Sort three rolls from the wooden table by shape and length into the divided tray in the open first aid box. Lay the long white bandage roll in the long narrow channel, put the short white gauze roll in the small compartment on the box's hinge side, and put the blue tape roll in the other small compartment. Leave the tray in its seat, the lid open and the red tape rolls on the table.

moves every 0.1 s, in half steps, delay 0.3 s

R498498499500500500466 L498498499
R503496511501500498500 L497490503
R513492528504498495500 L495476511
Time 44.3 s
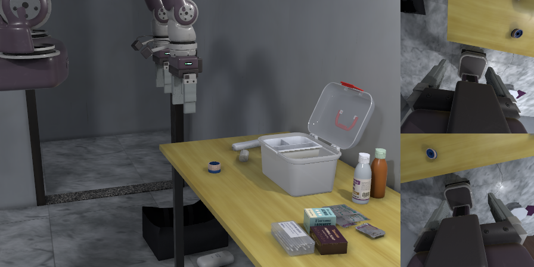C515 R492572570500600501532500405094e456456558 L473578651499600500531500405094e436461644

R525484553508498488500 L490456522
R538478579511498482500 L485434531
R546474598514496481500 L484422537
R548472603516494480500 L484418541
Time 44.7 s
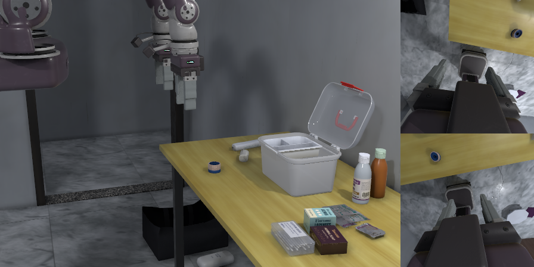C515 R495571576505600503533501405060e455456560 L472573653499600500531500405094e434458645

R550472605517496478500 L485426537
R548472603516496480500 L488436530
R550470603517494478500 L490450522
R550470603517494478500 L492468514
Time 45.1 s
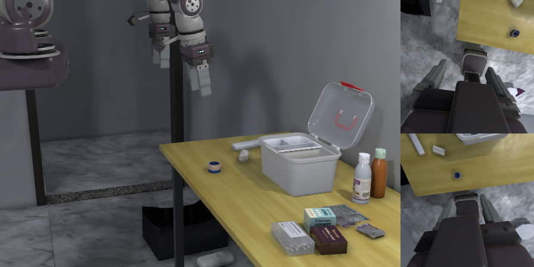C515 R505566597519597513536505407060e454457567 L469557661500600500531500405094e424448647

R550472603517496478500 L494484507
R550470603517496478500
R550470603515496477500
R550470603515496477500
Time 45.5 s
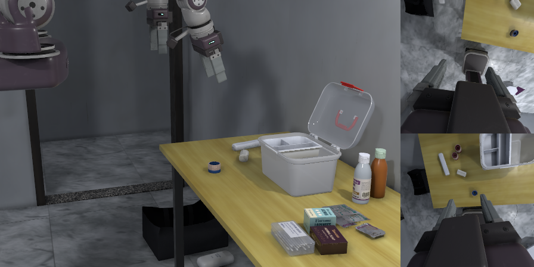C515 R517560619533591524540509409060e455461575 L468550665499600500531500405094e420445647

R548472603517496478500
R548472603517494478500
R543480593514494479500
R536486579513496483500
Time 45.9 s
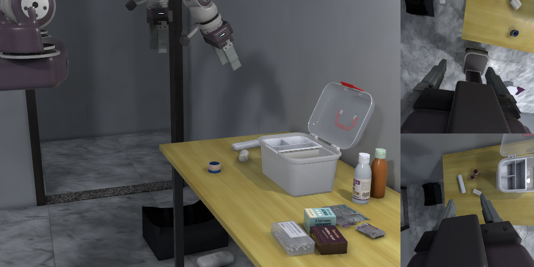C515 R526555639544584532544511411060e456467582 L468550665499600500531500405094e420445647

R530492558510498486500
R519496536507498489500
R508498517506498493500
R503498505
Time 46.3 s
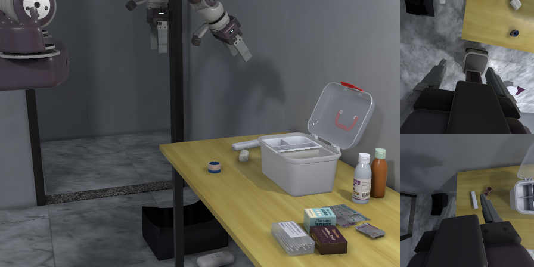C515 R536551659554574541548513413060e459480591 L468550665499600500531500405094e420445647

hold
hold
hold
hold
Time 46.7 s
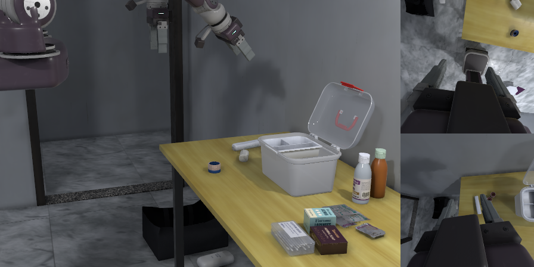C515 R538551662555571543549514414060e459483592 L468550665499600500531500405094e420445647

hold
R497496495 L499496498
hold
R497496495 L499496496
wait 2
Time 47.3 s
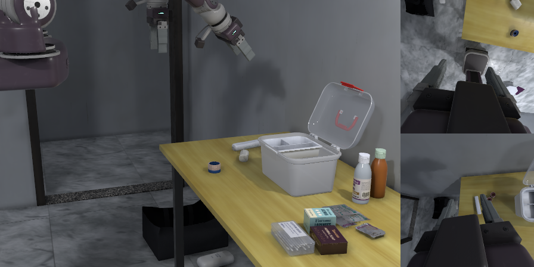C515 R538551661555571543549514414060e459482592 L468549665499600500531500405094e420445647

hold
R498504499 L496504499
R498512499e501518502 L496512499e502516501
R497522497e500528500 L499522498e500528500
R497530497e500536500 L499530498e500536500
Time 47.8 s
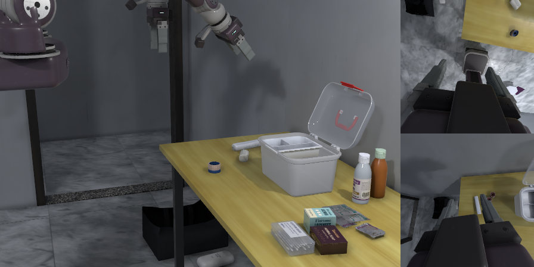C515 R537551661555571543549514414060e459482592 L468549665499600500531500405094e420445647

R499538498e502542501 L499540498e504540501
R499546498e503548503 L499548498e508544502
R499546498e501548502 L499546498e506544502
R499542498e501546502 L499542498e504544501
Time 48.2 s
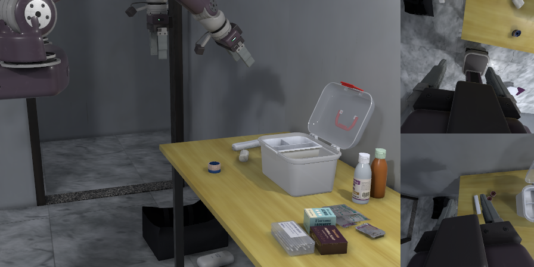C515 R537558661555571543549514414060e459490592 L468557665499600500531500405094e420452647

R499538498e501542502 L499538498e502542501
R497536497e502542501 L499536498e502542501
R499536498e500542500 L499538498e502542501
R499536498e500542500 L499538498e502542501
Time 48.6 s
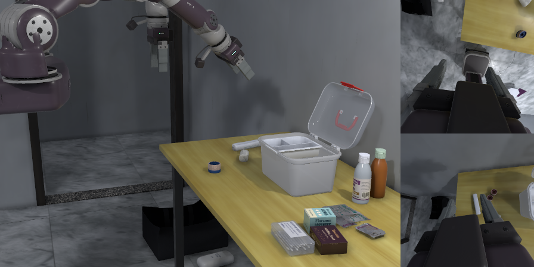C515 R537567661555571543549514414060e459497592 L468566665499600500531500405094e421459648

R499540498e501544502 L499540498e502542501
R498536499e499542502 L499538498e502542501
R499536498e499542502 L498536499e502542501
R499538498e500544500 L498538499e502542501
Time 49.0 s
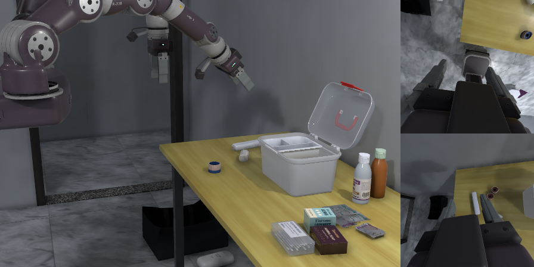C515 R537577661555571543549514414060e459508592 L468575665499600500531500405094e421470647

R499538498e500544500 L499538498e502542501
R498536499e499540502 L499536498e502540501
R497536497e499540502 L499536498e502540501
R497538497e500542500 L499538498e502542501
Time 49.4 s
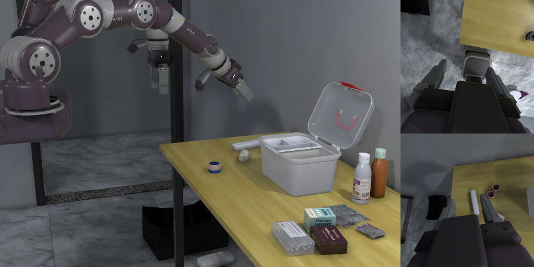C515 R537585661555571543549514414060e459514592 L468583665499600500531500405094e421476648

R499538498e502544501 L499540498e502542501
R499542498e501544502 L499540498e502542501
R499538498e501542502 L498538499e502542501
R499536498e500542500 L500536500e502542501
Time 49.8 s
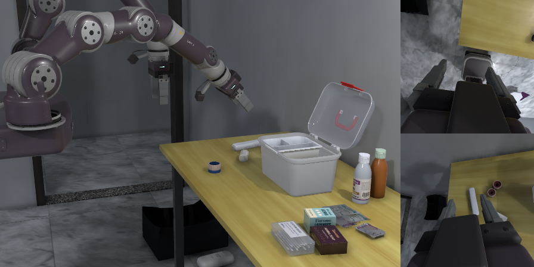C515 R537594661555571543549514414060e459525592 L468593665499600500531500405094e421487648

R499534498e500542500 L499536498e502542501
R499538498e501544502 L499538498e502542501
R498538499e501542502 L499538498e502540501
R498538499e501542502 L499538498e502540501
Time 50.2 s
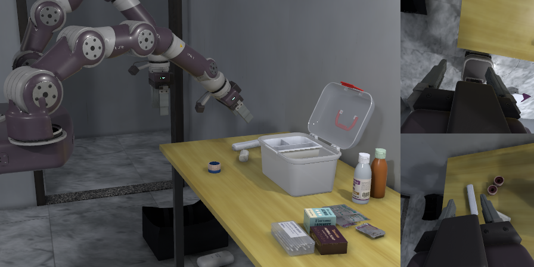C515 R537602661555571543549514414060e459531592 L468600665499600500531500405094e421494648

R499532498e500538500 L499534498e500538500
R499524498e498534499 L498524499e496534499
R499514498e500524500 L498514499e496526499
L499506498
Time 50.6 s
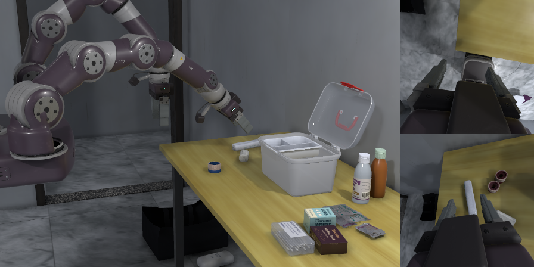C515 R537611661555571543549514414060e459542592 L468610665499600500531500405094e420504647

R499500498
hold
hold
hold
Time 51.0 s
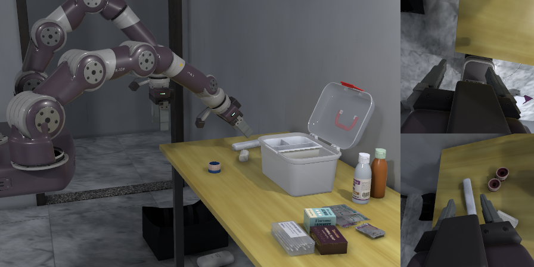C515 R537613661555571543549514414060e459545592 L468612665499600500531500405094e420507647

R503512503500500500487
R509526507
R516538511500498500500
R522542512
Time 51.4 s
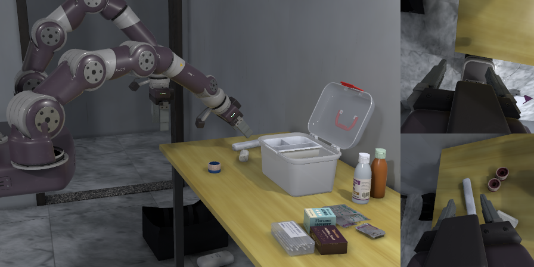C515 R538614661555571543549514414060e459545592 L468612665499600500531500405094e420507647

R523538515501498498500
R519528514
R512518510
R507510506
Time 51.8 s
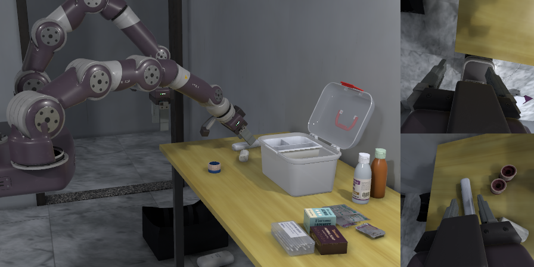C515 R542623664555572543550513415047e463558595 L468612665499600500531500405094e420507647

hold
hold
hold
R499498498500500500466
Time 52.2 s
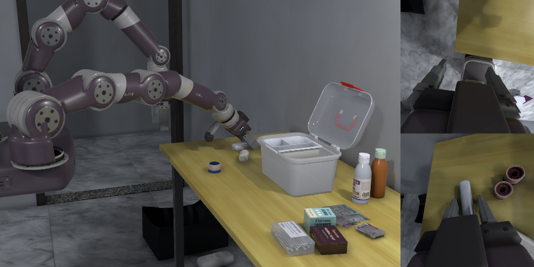C515 R544626666555571544551513415047e464565595 L468612665499600500531500405094e420507647

hold
hold
R499498498502500501497
hold
hold
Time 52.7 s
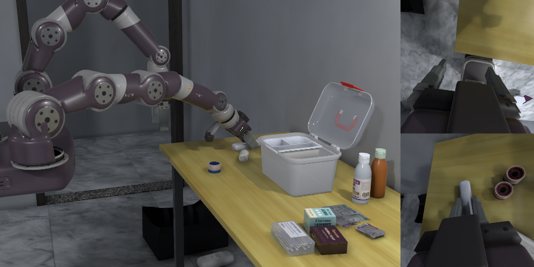C515 R544626666555571544551513415014e464565595 L468612665499600500531500405094e420507647

hold
hold
R493480494500500500497
R491460487
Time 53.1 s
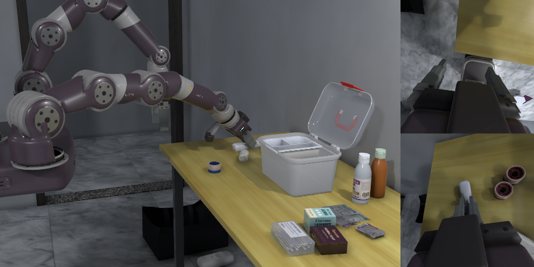C515 R544626666555571544551514415012e464565595 L468612665499600500531500405094e420507647

R496440468498502499500
R505428443496506499500
R517426424496508499500
R524428413494510498500
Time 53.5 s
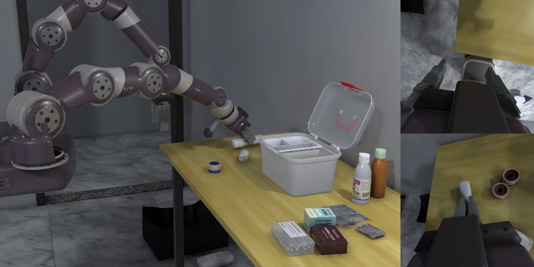C515 R544621664555571544551514415010e463559595 L468612665499600500531500405094e420507647

R527434410494510498500
R527436408494510498500
R530444405492510498500
R532454401492510498497
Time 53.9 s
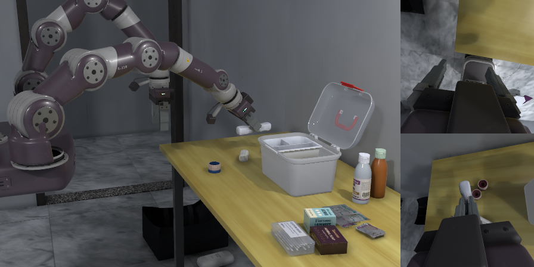C515 R548604646559571538545510411010e462538585 L468612665499600500531500405094e420507647

R533464395494512498500
R532472391494512498500
R532484391494510498500
R531492394494510498500
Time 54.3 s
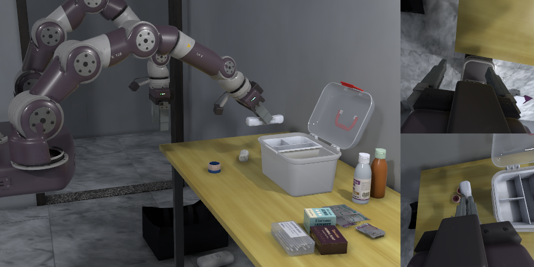C515 R555594625563572531538506408007e462528575 L468612665499600500531500405094e420507647

R529498404494510498500 L500498500
R523500425494508498500
R516500448
R509498469
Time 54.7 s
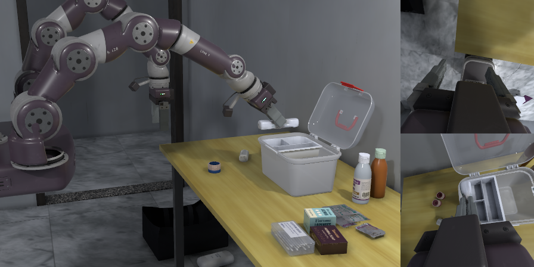C515 R560592606565572524533502406006e463525567 L468612665499600500531500405094e420507647

R502498484501502498500
R500498494
R499498498498502499500
hold
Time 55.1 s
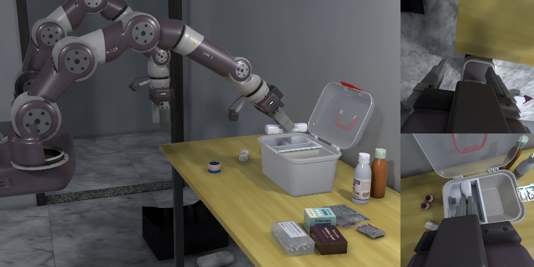C515 R564593596566572521530500405006e465524562 L468612665499600500531500405094e420507647

hold
hold
hold
hold
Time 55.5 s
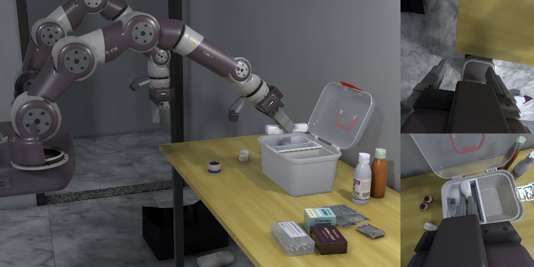C515 R564593596567572520529500404006e465524562 L468612665499600500531500405094e420507647

hold
R498498501
hold
hold
